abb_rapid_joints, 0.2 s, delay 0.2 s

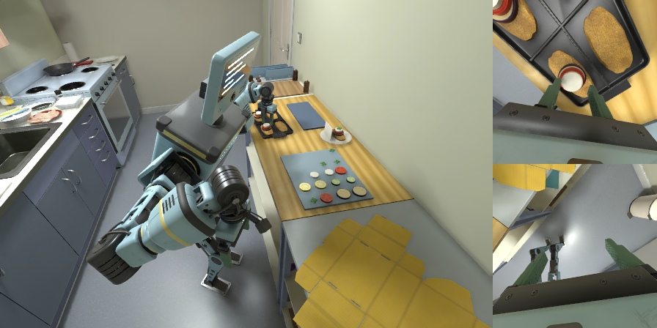R joints 157 76 -96 113 112 -115 41, 378 -411 256, 0 0 -100, 0 -100 0, 110. L joints -45 46 88 132 88 -105 70, 161 556 70, 0 0 -100, 95 -31 0, 51. Torso joints 388. Base. Camera 565 -743 823, -31 72 -62, 93 36 -6
T_ROB_R: MoveAbsJ [156.8,76.5,-95.9,112.7,111.8,-115.1,40.7], vmax, fine, tool0;
T_ROB_R: g_MoveTo 110.0;
T_ROB_L: MoveAbsJ [-45.3,45.9,88.2,131.6,88.0,-105.0,69.5], vmax, fine, tool0;
T_ROB_L: g_MoveTo 50.9;
Set_torso [388.3];
Set_base [0.0,0.0,0.0];

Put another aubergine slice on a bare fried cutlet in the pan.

T_ROB_R: MoveAbsJ [156.9,76.5,-95.9,112.8,111.8,-115.2,40.7], vmax, fine, tool0;
T_ROB_L: MoveAbsJ [-43.8,62.0,85.4,128.4,90.8,-104.1,75.2], vmax, fine, tool0;
Set_base [-0.1,0.1,0.0];
